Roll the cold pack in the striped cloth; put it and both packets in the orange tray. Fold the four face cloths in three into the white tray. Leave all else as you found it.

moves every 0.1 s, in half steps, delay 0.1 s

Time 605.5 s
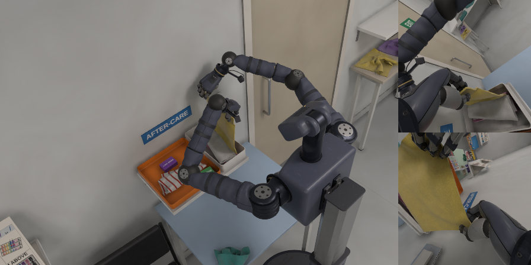C545 R474793597467589531432500427000t516542622i521558625m504555624r487552621l473554610e577768580 L500793552481596519429500429002t516460623i521443625m504443625r487447622l473446609e454796480

R489506489 L491506491
R487504489 L489506489
R485504487 L487504489
R485504487e488496493 L487504489
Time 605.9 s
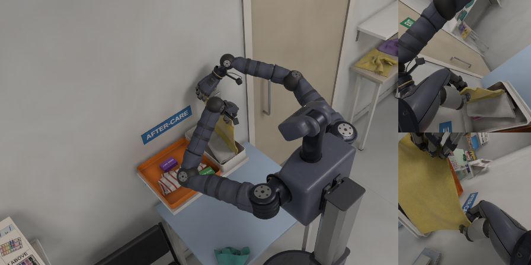C545 R472794595467589531432500427000t516542622i521558625m504555624r487552621l473554610e575769579 L498795550481596519429500429002t516460623i521443625m504443625r487447622l473446609e453797478

R485502487e487492491 L487502487
R483502485 L487502487
R483504485 L485502487
R483504485 L483504487
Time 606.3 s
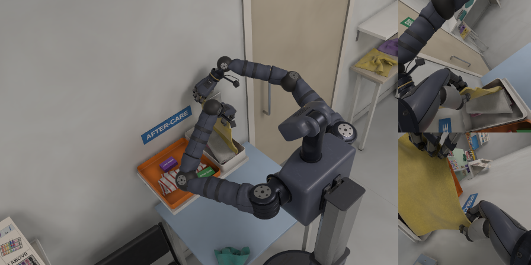C545 R468795591467589531432500427000t516542622i521558625m504555624r487552621l473554610e573768577 L495795548481596519429500429002t516460623i521443625m504443625r487447622l473446609e451799475

R483502487 L485504487
R483502487 L485504487
R483504487 L487502489
R485504487 L487502489
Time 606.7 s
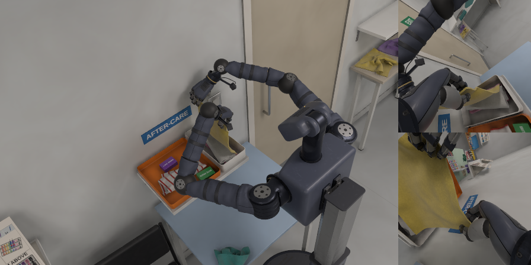C545 R464796588467589531432500427000t516542622i521558625m504555624r487552621l473554610e569769575 L492796545481596519429500429002t516460623i521443625m504443625r487447622l473446609e450800471

R487504489 L487504489
R489504489 L489506491
R491506491 L491506491
R492506494 L492506494
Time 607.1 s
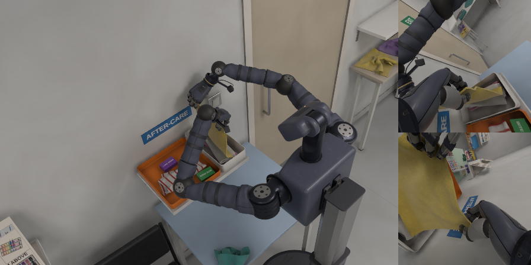C545 R461797586467589531432500427000t516542622i521558625m504555624r487552621l473554610e567769574 L489797543481596519429500429002t516460623i521443625m504443625r487447622l473446609e448801468

R492508494 L494508496
R494510496 L496510496
R496512496 L496512496
R496516496 L496514496
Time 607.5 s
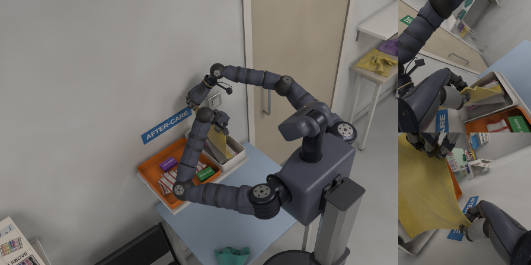C545 R460799585467589531432500427000t516542622i521558625m504555624r487552621l473554610e565770573 L488799542481596519429500429002t516460623i521443625m504443625r487447622l473446609e448802466

R498518498 L496518498
R498518498 L498518498
R498516498 L498518498
R498516498 L498516498
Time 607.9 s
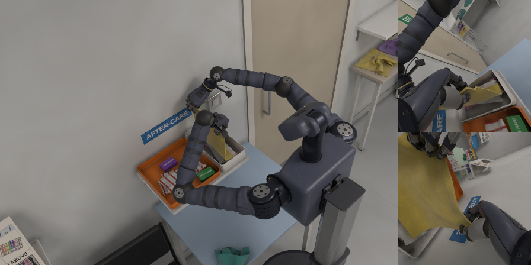C545 R459803584467589531432500427000t516542622i521558625m504555624r487552621l473554610e565772574 L487803541481596519429500429002t516460623i521443625m504443625r487447622l473446609e447805464

R500512498 L500512498
R500508500
L500502500
L500502500
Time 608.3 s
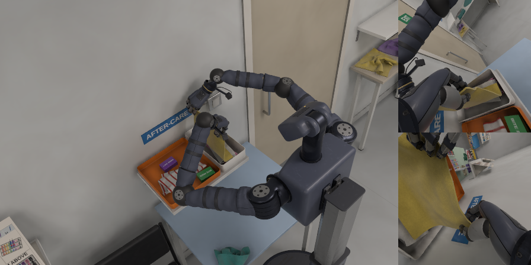C545 R459805584467589531432500427000t516542622i521558625m504555624r487552621l473554610e565774574 L487805541481596519429500429002t516460623i521443625m504443625r487447622l473446609e447807463

hold
R500498498
hold
hold
hold
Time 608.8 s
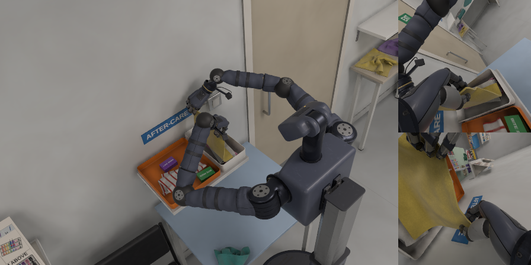C545 R459805584467589531432500427000t516542622i521558625m504555624r487552621l473554610e565774574 L487805541481596519429500429002t516460623i521443625m504443625r487448622l473446609e447807462

hold
R502498500 L502496500
R502494502e502490498 L502494502
R504488504 L504490502
R506484504 L506486504
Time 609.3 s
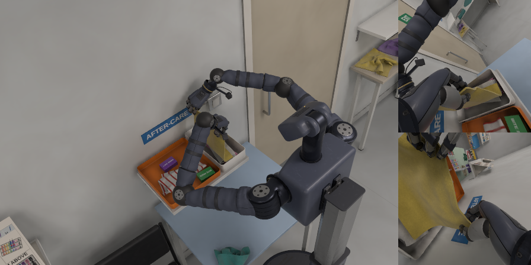C545 R459804584467589531432500427000t516542622i521558625m504555624r487552621l473554610e566773574 L487805541481596519429500429002t516460623i521443625m504443625r487448622l473446609e447806463

R510482507 L508482506
R509480511 L508480506
R511480511 L508480506
R511482509 L509482509
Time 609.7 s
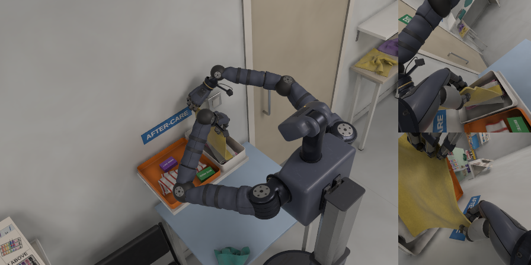C545 R461801586466589531432500427000t516542622i521558625m504555624r487552621l473554610e566771574 L488801542481596519429500429002t516460623i521443625m504443625r487448622l473446609e448804465

R511484509 L509484509
R511484511 L510484507
R513484511 L512484507
R515484509 L513486509
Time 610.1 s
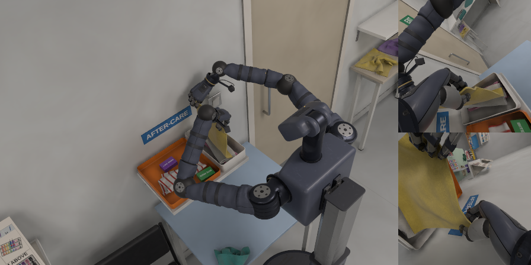C545 R463797588467589531432500427000t516542622i521558625m504555624r487552621l473554610e568770575 L490798544481596519429500429002t516460623i521443625m504443625r487448622l473446609e449801469

R515486511 L513486511
R515486513 L513486511
R517488513 L513486509
R517488513 L513488509
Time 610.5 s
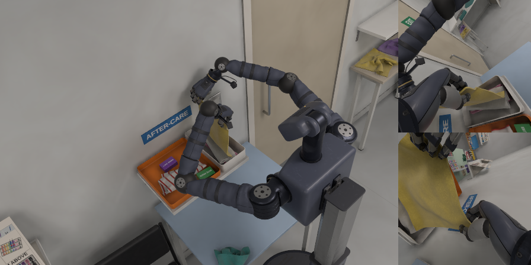C545 R466794591467589531432500427000t516542622i521558625m504555624r487552621l473554610e570768576 L493795546481596519429500429002t516460623i521443625m504443625r487448622l473446609e450799473

R515488511 L515490511
R517490513 L517490513
R517492513 L515490513
R517492513 L515490511
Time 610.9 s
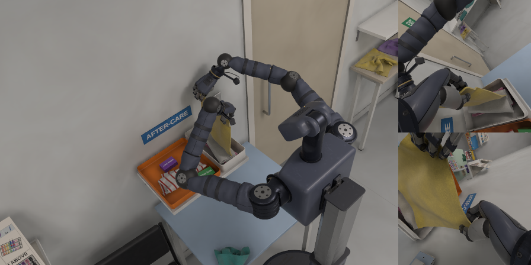C545 R470791593467589531432500427000t516542622i521558625m504555624r487552621l473554610e573768577 L496792549481596519429500429002t516460623i521443625m504443625r487448622l473446609e452797476

R515492513e512490503 L517492511
R515492513 L517492513
R515492511 L517492513
R515494509 L515494511
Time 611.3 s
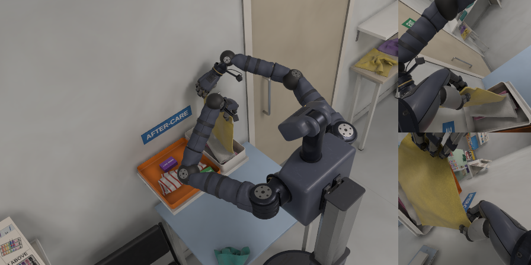C545 R473790596467589531432500427000t516542622i521558625m504555624r487552621l473554610e575766578 L499790552481596519429500429002t516460623i521443625m504443625r487447622l473446609e454794480

R513494509 L515496509
R511496509 L511496509
R510498507 L510496507
R508498504 L508498504
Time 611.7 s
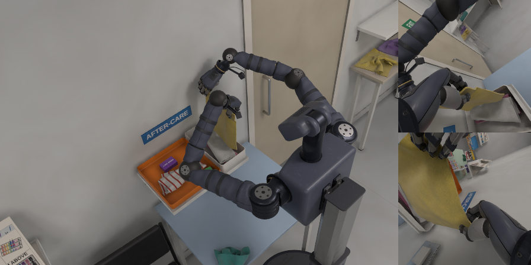C545 R476789599467589531432500427000t516542622i521558625m504555624r487552621l473554610e577766579 L502789554481596519429500429002t516460623i521443625m504443625r487448622l473446609e456793483

R504498502 L506498504
R502498502
hold
hold
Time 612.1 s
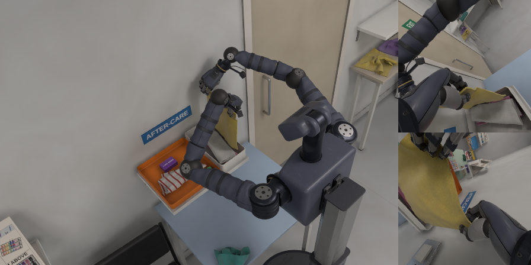C545 R477788600467589531432500427000t516542622i521558625m504555624r487552621l473554610e578766579 L503789555481596519429500429002t516460623i521443625m504443625r487448622l473446609e456793484

hold
hold
hold
hold
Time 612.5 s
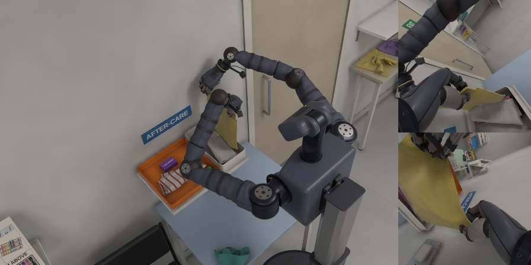C545 R477788599467589531432500427000t516542622i521558625m504555624r487552621l473554610e578766579 L503789555481596519429500429002t516460623i521443625m504443625r487448622l473446609e456793484

hold
hold
hold
hold
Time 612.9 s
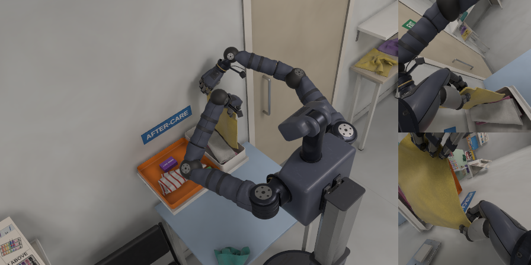C545 R477788600467589531432500427000t516542622i521558625m504555624r487552621l473554610e578766579 L503789555481596519429500429002t516460623i521443625m504443625r487448622l473446609e456793484

hold
hold
R500502498 L500502500
R500506498 L500506498
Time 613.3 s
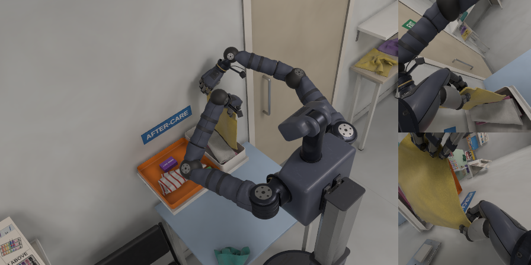C545 R477788599467589531432500427000t516542622i521558625m504555624r487552621l473554610e578766579 L503789555481596519429500429002t516460623i521443625m504443625r487448622l473446609e456793484

R498512496 L496512496
R496516496 L494514494
R494516494 L492512494
R491514491 L491512491
